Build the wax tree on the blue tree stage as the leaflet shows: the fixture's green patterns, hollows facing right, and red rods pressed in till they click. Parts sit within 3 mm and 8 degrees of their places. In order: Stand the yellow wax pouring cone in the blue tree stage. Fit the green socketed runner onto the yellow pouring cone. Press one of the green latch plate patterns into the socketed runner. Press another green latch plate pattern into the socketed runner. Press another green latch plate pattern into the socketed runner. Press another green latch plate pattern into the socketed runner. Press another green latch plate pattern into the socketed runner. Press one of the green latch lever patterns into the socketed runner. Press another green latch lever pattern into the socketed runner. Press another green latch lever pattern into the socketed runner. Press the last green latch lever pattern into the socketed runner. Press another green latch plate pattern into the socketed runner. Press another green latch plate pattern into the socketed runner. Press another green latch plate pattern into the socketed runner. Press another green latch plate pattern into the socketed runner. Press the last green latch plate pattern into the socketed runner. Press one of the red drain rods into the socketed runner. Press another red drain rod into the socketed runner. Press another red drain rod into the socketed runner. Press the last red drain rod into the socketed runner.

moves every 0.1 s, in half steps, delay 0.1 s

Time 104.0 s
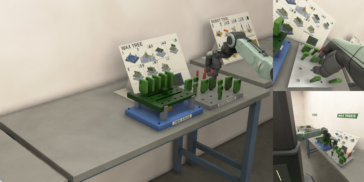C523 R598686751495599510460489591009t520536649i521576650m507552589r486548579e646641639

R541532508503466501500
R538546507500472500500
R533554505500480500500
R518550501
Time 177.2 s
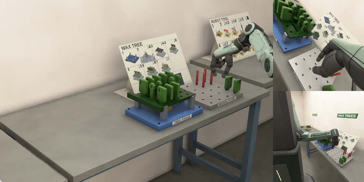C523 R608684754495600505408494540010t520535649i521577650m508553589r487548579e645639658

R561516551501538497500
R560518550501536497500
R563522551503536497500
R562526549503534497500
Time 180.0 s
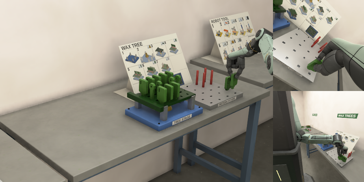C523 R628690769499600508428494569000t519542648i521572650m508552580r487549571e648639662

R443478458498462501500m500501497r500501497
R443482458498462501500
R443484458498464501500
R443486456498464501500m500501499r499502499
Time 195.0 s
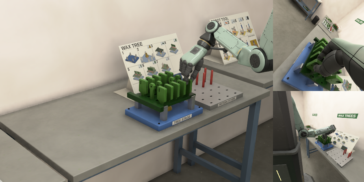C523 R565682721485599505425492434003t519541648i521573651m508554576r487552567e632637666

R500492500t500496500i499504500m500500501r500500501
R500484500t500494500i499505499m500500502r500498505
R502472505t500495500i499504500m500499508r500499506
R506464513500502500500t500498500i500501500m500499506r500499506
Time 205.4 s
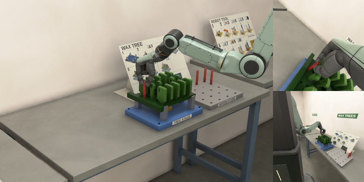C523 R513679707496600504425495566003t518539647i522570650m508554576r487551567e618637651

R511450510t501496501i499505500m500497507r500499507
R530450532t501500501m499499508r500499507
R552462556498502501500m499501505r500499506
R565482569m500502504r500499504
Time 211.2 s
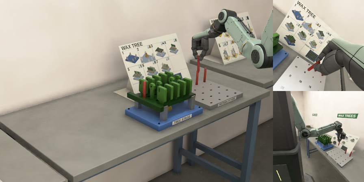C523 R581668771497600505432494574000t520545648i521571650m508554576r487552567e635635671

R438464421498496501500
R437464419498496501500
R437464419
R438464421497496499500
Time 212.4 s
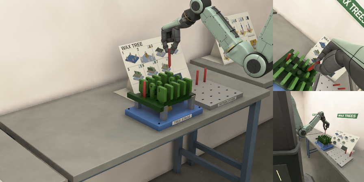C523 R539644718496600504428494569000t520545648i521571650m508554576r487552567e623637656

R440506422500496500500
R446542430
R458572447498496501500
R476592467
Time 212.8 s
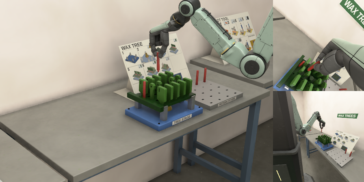C523 R526646701497600504426495567000t520545648i521571650m508554576r487552567e619637651

R489598485
R498592495
R500576500
R500558500
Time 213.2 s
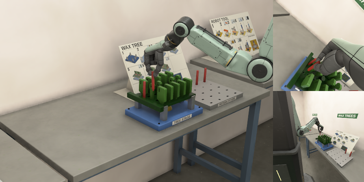C523 R522666696497600503425495566000t520545648i521571650m508554576r487552567e625639647

R503538501
R503516501
hold
hold
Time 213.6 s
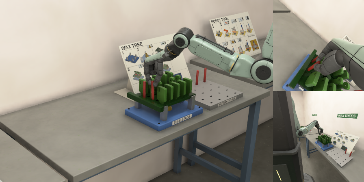C523 R522675696496600503425495566000t520545648i521571650m508554576r487552567e628639646

R502508499504500505500
R505516498509500509500
R507514497
R504508498503498503500
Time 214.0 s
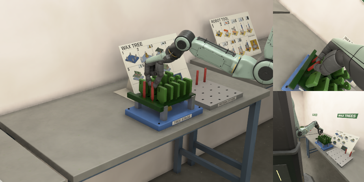C523 R523677696492599507425490566000t520545648i521571650m508554576r487552567e631640644

R500510500
R498512501500500500500
R500508500
hold
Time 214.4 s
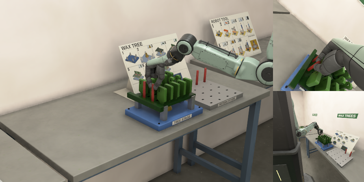C523 R523679696492599508425489565000t520545648i521571650m508554576r487552567e632640644

hold
hold
R498504501t501511497i502488496r500500501
R498508501t502520492i504479491m500500501r500499502
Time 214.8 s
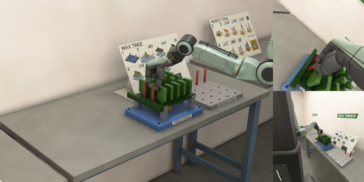C523 R523679696492599508425489565000t520545648i521571650m508554576r487552567e632640644

R500512500t503527489i505472487r500500501
R502516499
R502522499t504527489m500500499
R502526499
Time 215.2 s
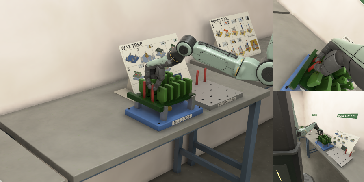C523 R523680696491599508425488565000t518546648i525569649m508554577r487552568e632640644

Rt507526490r500500499
R502524499t506527489
hold
hold
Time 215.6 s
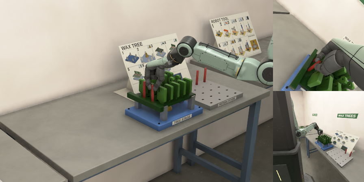C523 R523680696490599508425487565000t517547647i525569649m508554576r487552567e632640643

R503516501t503514495i500486495
R503510501t501500500i500499500
R501506502t500499500i500501500
R501502502
R501498502t501500500
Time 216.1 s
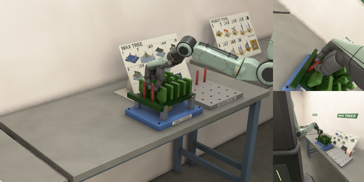C523 R523680696491599508425488565000t516545648i525571650m508554576r487552567e632640643

R501496502t501499500i500501500
R501492502t500496500i500504500
R501484502i500504500
R502468505i500502500
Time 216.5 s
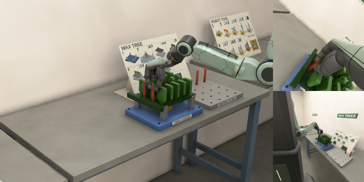C523 R523680696492599508425489565002t517543648i525573650m508554576r487552567e632640644

R509458516t501496500i499500500m500499504r500499504
R526462543t502496500i497500500m500499507r500499506
R544476572499502498500t502496501i497501500m500500507r500499506
R553488588497504499500m500500507r500499506
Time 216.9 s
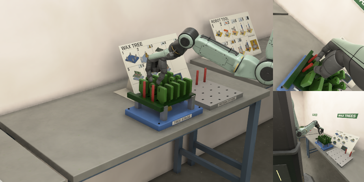C523 R526672701491599508425488565007t518538648i524575650m508553580r487551571e632640645

R556498593499504498500t501499501i498501501m499500506r500499506
R557504595499504498500i499501500m500499504r500498505
R554506594499504498500m500500502r500499503
R554508594501504497500m500500502
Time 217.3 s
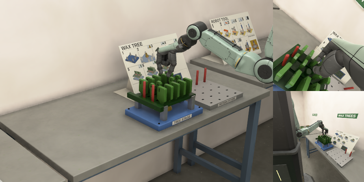C523 R538671721492600506427490567009t519536649i521577650m508553588r487549578e633640649

R557510595501504497500
R558508594500506500500
R556506593500506500500
R556508593501504497500
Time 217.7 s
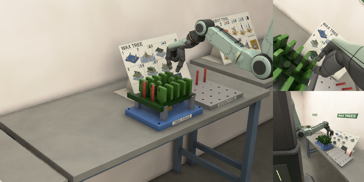C523 R551673742493600505429491570010t519536649i521577650m508553589r487548579e632639656

R556508593501504497500
R556508593
R557506595501504497500
R557506595499506498500
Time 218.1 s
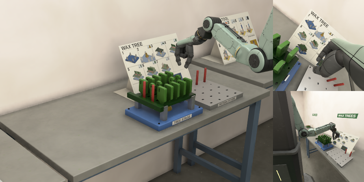C523 R563675763494600505430492571010t519536649i521577650m508553589r487548579e631636667

R556508593
R556514593502504499500
R555522591501506497500
R548536581
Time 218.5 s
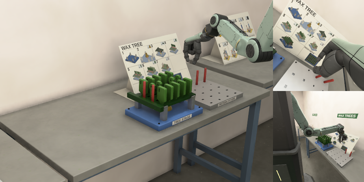C523 R576677784495600504433494574010t519536649i521577650m508553589r487548579e631630682

R541548571502504499500
R532562551
R519572533502502499500
R508568514
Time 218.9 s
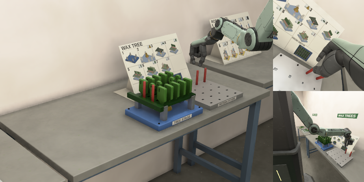C523 R586688800496600504435495575010t519536649i521577650m508553589r487549579e632622696

R501550502
R498530496
hold
hold
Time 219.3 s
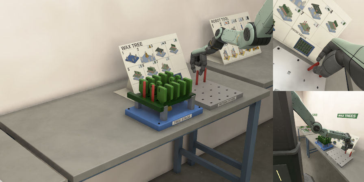C523 R587699802496600504435495576010t519536649i521577650m508553589r487549579e632619700

hold
R500500500t500502500
R503502501t500505500i500497501
Rt500506500
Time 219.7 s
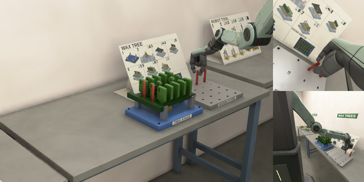C523 R587699802496600504435494576008t519537649i521577650m508553589r487549579e632619700

Rt500505500i500495500
Rt500505500i500493500
Rt500505500i501493500
Rt500501499i500497499
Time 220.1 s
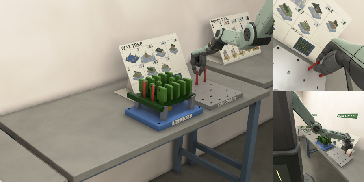C523 R587699802496600504435494576000t519543649i521571651m508553589r487549579e632619700

Rt501505498i501495498m500500499r500500499
Rt501509497i501492497m500500496r500500497
R499496498t502512496i502490496r500500496
R499480498t501511497m500500496
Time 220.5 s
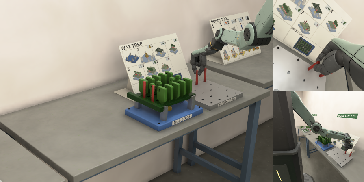C523 R587699802496600504435494576000t519543649i521570650m508553587r487549577e632619700

R498462495t501511497i502490497m500500496r500500497
R486452474500498500500m500500496r500500497
R473452451500494500500m500500496r500500497
R461456434498490501500m500500496r500501497
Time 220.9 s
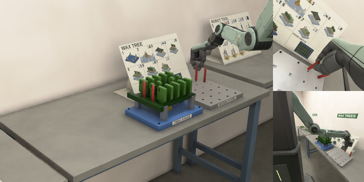C523 R585691798496600505434494575000t519544649i522570650m508553582r487549573e632623695

R454460424497488499500
R451466417497488499500m500500497r500501497
R451470417498488501500
R453472416498488501500m500501497r500501497
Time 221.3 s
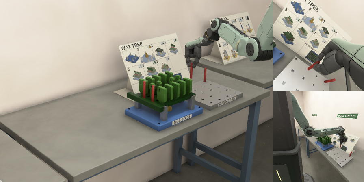C523 R575682781496600504428494569000t519544649i522570650m508553578r487550570e631630682

R450472415498488501500
R450474415498488501500
R450474415498488501500
R451476417498486501500
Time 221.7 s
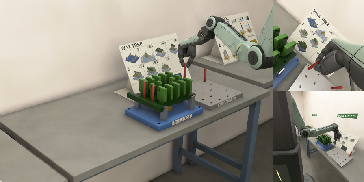C523 R563675760496600504422494562000t519544649i522570650m508554576r487551568e631636668

R452480419497488499500
R459488429497492499500
R467498442498494501500
R477512464
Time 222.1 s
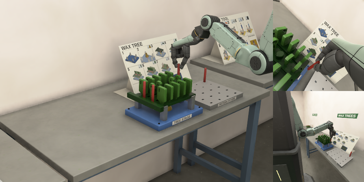C523 R555672746496600504418494557000t519544649i522570650m508554576r487551568e631637662

R491524484
R498516496
hold
R500500500
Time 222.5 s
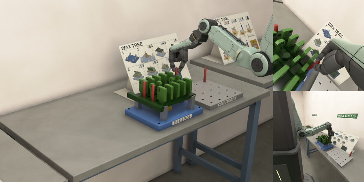C523 R553675743495600503418494556000t519544649i522570650m508554576r487551568e631638659

hold
hold
R503504497501500502500t502510497r500501500
R505510496503500503500
R505512498
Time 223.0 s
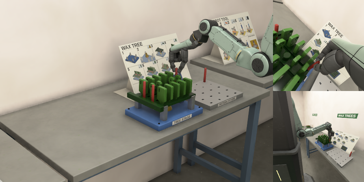C523 R553676742495600504418494556000t520544649i522570650m508554576r487551568e632638659

R502508499501500502500
R500508500
R500510500
R500508500
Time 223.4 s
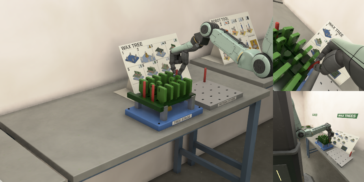C523 R553678742494600504418492556000t520544649i522570650m508554576r487552568e633639657

hold
hold
hold
R500502500t503518494i502482494m500500501r500500501
R500508500t504527489i504473488
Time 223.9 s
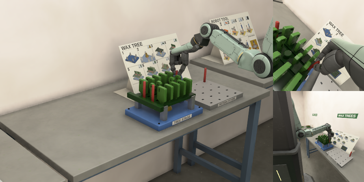C523 R553679742494600505418492556000t520544649i522570650m508554576r487552568e633639657

R500510500t504530488i505471487
R500512500t504530487i504470486r500500499
R499518498t506529487
R501522497t508529488m500500499
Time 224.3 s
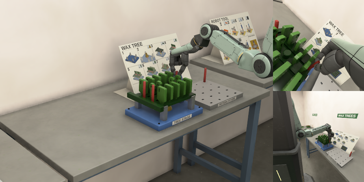C523 R553680743493600505418492556000t517546648i524569650m508554577r487552568e633639657

R501522497t509528488
hold
Rt506528488
hold
Rt505522492i502477491
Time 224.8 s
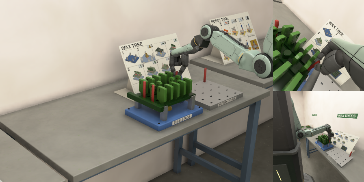C523 R553680743492600505418491556000t516546648i524569650m508554576r487552567e633639657

R501514497t502507498i500492498
R501508497t501500500i499500500
R499504498t500499500i499500500
R499500498t500499500i500500499
Ri501501500
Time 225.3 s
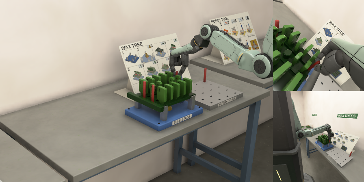C523 R553680742493600505418492556000t516544648i523571651m508554576r487552567e633639657

R500498500t501498500i501503500
R500492500t502492500i499507500m500499504r500499503
R498486501t502492500i498508499m500499507r500499506
R502476504t502495500i498508499m500500507r500499506
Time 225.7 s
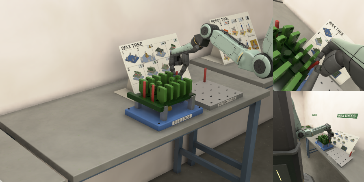C523 R554679742493600505418492556006t518539648i523575650m508553578r487551569e633639657

R508472514i497504499m500500507r500499507
R523480536500504500500i498499500m500500507r500499506
R536496556499510498500i499497501m500499505r500499505
R547510573499516498500m500500503
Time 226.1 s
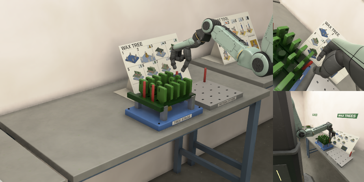C523 R557675748494600505419492558011t519536648i520579650m508553587r487549578e632638660

R552514584500522500500i500498500r500499501
R554518585500524500500
R556518584499524498500
R556520584501524497500
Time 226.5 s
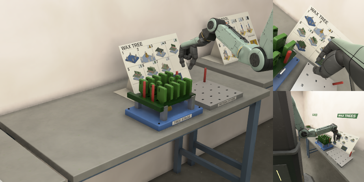C523 R569678766495600504429493571010t519536648i521577650m508553589r487548580e632636668

R555520587502524499500
R555520587502524499500
R554520585502524499500
R554522585502524499500
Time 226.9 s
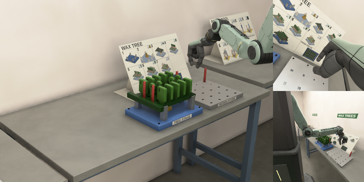C523 R583683788496600504445494583010t519536648i521577650m508553589r487548579e632631681

R554522585501524497500
R553526583501524497500
R550530581502522499500
R541536565502516499500
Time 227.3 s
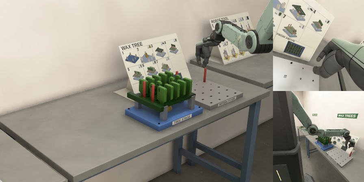C523 R593688804498600504459495591010t519536648i521577650m508553589r487548579e632625692

R531540548502510499500
R518540525
R505536506
R499524498
